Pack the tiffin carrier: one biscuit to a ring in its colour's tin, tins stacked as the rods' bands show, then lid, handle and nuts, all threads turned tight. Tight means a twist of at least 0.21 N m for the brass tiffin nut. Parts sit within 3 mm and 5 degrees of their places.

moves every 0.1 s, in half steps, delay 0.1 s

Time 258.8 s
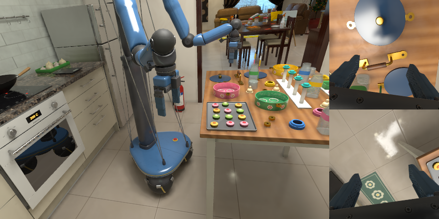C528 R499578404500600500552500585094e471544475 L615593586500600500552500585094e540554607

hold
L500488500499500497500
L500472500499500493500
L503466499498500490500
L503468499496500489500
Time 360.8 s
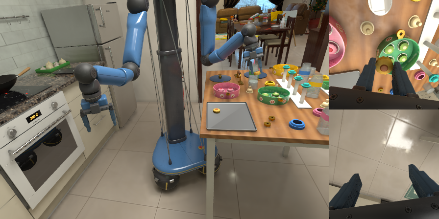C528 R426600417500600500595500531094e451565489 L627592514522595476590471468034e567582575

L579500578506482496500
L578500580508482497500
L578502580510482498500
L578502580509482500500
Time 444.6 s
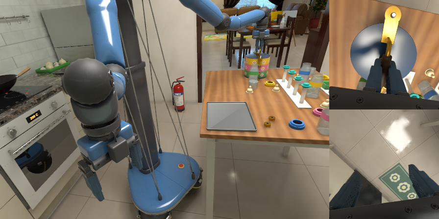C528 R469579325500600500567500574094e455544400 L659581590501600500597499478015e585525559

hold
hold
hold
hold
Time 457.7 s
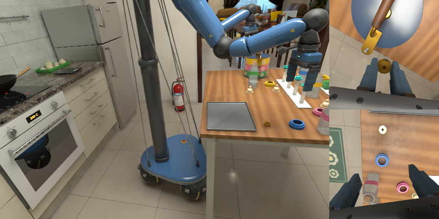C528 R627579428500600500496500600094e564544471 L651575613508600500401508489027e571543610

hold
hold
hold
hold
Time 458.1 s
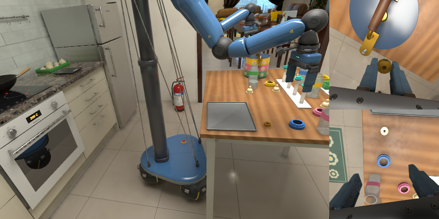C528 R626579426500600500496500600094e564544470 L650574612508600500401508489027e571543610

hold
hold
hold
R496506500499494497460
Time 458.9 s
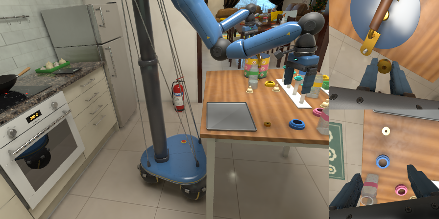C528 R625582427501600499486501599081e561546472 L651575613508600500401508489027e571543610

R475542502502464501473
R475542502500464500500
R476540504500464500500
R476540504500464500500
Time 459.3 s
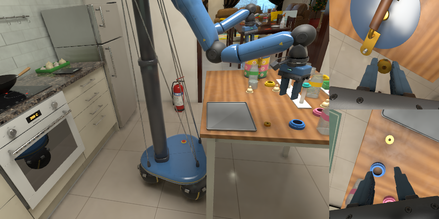C528 R620591428500600500461500592040e557549474 L651574612508600500401508489027e571543610

R476540504500466500500
R476540504500466500500
R477540503498464499500
R475542502498464499500
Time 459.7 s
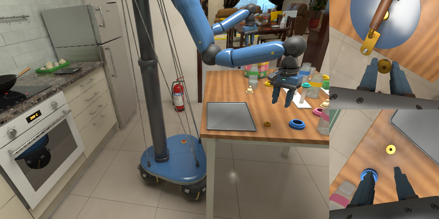C528 R614600429500600501437499578040e552552477 L651575613508600500401508489027e571543610

R477544503500464500500
R477546503500466500500
R479548503500470500500
R486544502500478500500
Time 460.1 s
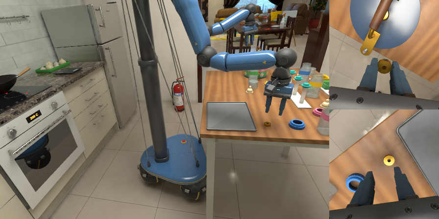C528 R609610429500600500418500558040e547554479 L651574613508600500401508489027e571543610

R493536501500488500500
R496520500
R497506501500498500500
hold
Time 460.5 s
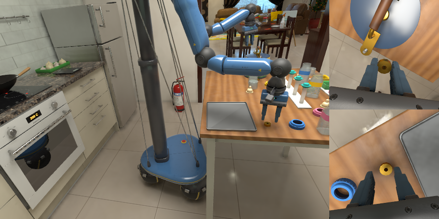C528 R607618430500600500412500548040e545555480 L651574613508600500401508489027e571543610

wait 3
R500498500
hold
hold
R497514501
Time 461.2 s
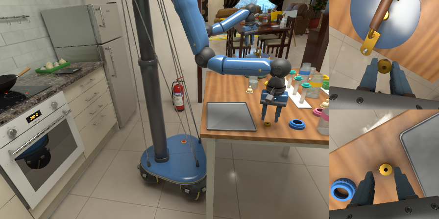C528 R607618430500600500412500548040e545555480 L651574612508600500401508489027e571543610

R493528501
R492530503
R497524501
R500514500
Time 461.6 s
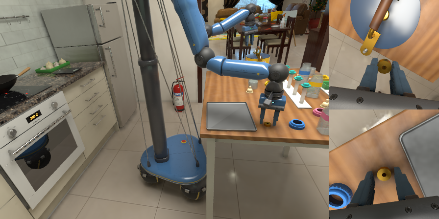C528 R606623430500600500412499548040e545555480 L651574613508600500401508489027e571543610

hold
hold
R498498499498500499480
hold
R499500502
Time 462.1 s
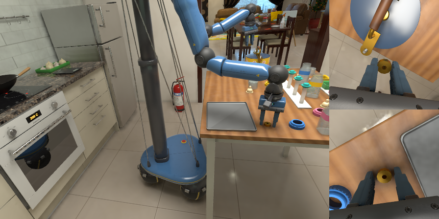C528 R606624430500600500412500548040e545555480 L651575613508600500401508489027e571543610

hold
R500500500
hold
R500500500500500500492
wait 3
R500482500 L502500501500494500500
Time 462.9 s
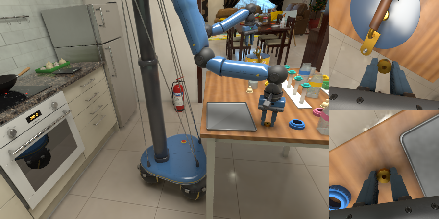C528 R606624430500600500412500548027e545555481 L651574613508600500401508489027e571543610

R500462500 L504500500500486500500
R500436500 L507500499499478502500
R500414500 L509500500499472502500
R501402503 L511500501499468502500
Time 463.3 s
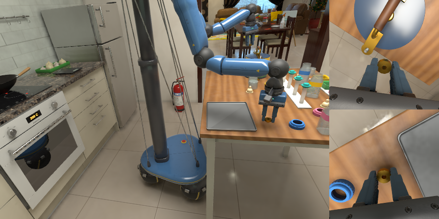C528 R606616430500600499412500548027e544555481 L652575612507600501402507479027e572542610

R503398508500496500500 L511500501499466502500
R509400519499490497500 L511500501499464502500
R512408527496486494500 L511500501499464502500
R513432530493484492500 L511500501499466502500
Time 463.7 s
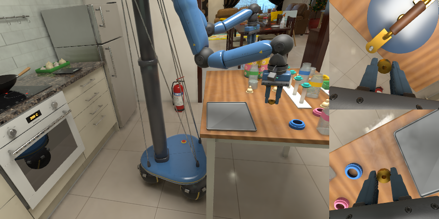C528 R607594432501600499410502544027e545555481 L654575612505600502411505455027e575540609

R513456530493484490500 L511500501499466502500
R512468527493486490500 L512500499499464502500
R513470528492486490500 L512500499499464502500
R518470541492478490500 L512500499500466500500
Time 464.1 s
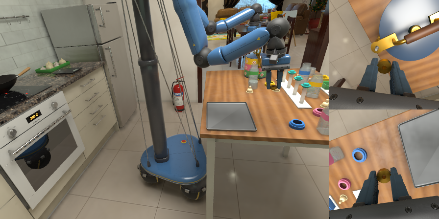C528 R610582439509599493406511533027e544556484 L657575612503600502427504432027e578537609

R523472559493470490500 L512500499500466500500
R524480568494468493500 L512500499497466501500
R525488571495466496500 L512500499497464501500
R525494571498466499500 L511500501497464501500
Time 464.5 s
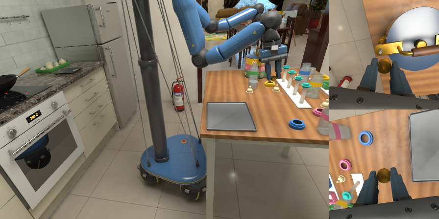C528 R615577450517598490403518513027e542557489 L659576612502600502447502415027e581534609

R525500571497466501500 L513500500497466501500
R525500571497466501500 L512500499497468501500
R523500570500466500500 L510500498500470500500
R523498570500466500500 L507500499500476500500
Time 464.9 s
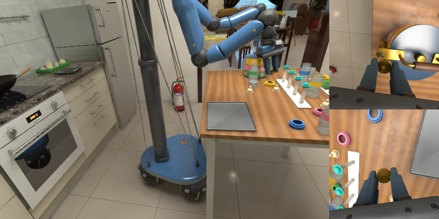C528 R620576467519598492403518486027e542557493 L662576612500600500472500404027e583531610

R523498570497466501500 L504500500498484499500
R522498572497466501500 L502500501498492499500
R522500572499466502500
R523500570499466502500
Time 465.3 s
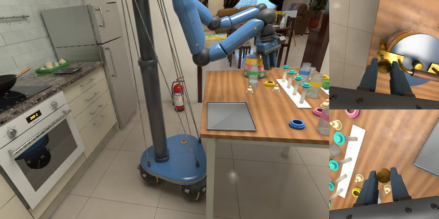C528 R626576482520598496410517461027e545557496 L664576612500600500485500401027e584530610

R523498570497466501500
R523500570497466501500
R522500572498466504500
R522498572498466504500
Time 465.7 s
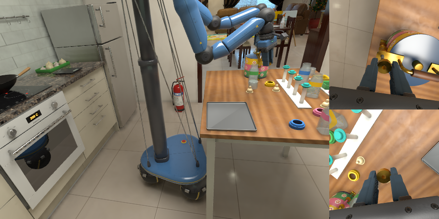C528 R631576498519598499423515438027e549556500 L664576612500600500485500401027e584530610

R521498569497466503500
R521498569497466503500
R523498570498466504500
R521500569497466505500
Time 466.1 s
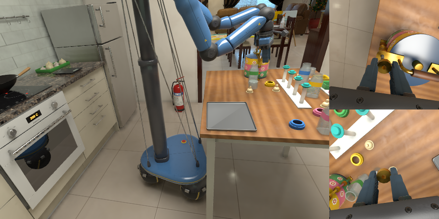C528 R636576514516599501441510420027e555553504 L664576612500600500485500401027e584530610

R521500569497466507500 L500498500
R520498571497466507500
R520498571497466507500
R519498568496466509500
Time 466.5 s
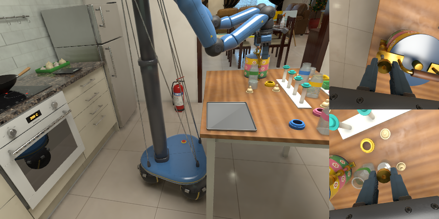C528 R641577530510599502464506407027e564549511 L664576612500600500485500401027e584530610

R519498568497466512500
R521498569498466510500
R521498569497466507500
R521498569498466504500
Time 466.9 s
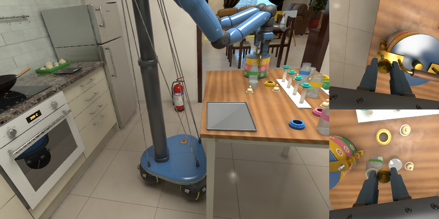C528 R646577545501600501490501400027e573541519 L664576612500600500485500401027e584530610

R521498569500466500500
R521498565501468498500
R521498560503470499500
R516498547503478499500
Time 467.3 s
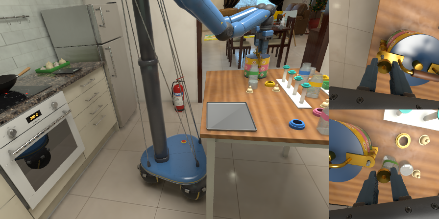C528 R651577560500600499516499401027e580533528 L664576612500600500485500401027e584530610

R510498531500484500500
R503498512
hold
R498498499
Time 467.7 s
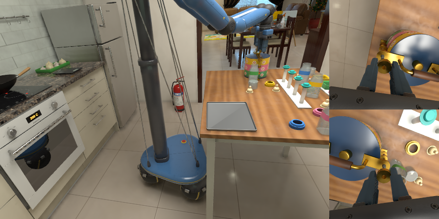C528 R653577568499600500529500404027e583528532 L664576612500600500485500401027e584530610

hold
hold
R500510500501500498500 L498510504502500501500
R500520500 L497520505
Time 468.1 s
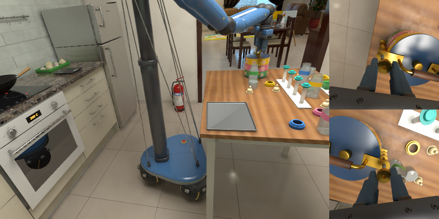C528 R653577568499600500529500404027e583528532 L664576612500600500485500401027e584530610

R498520499 L496522505
R498516499 L498518504
R498510499 L499510502
L498502499
